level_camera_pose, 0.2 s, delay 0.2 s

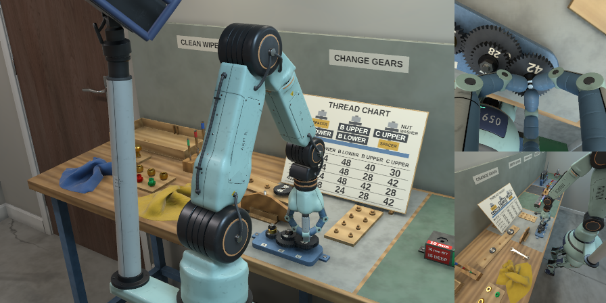R 155 809 1241, 0 100 0, 77 0 -63, 8, tips 0 -12 133, 12 5 133, -9 7 133. Base. Camera 863, -3 40 91, 100 7 0
R539702560500600500577500437008t500500500i500500500m500500500 B500500500

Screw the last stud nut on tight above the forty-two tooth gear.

R539702560500600500549500413010t500519484i473488474m522484475
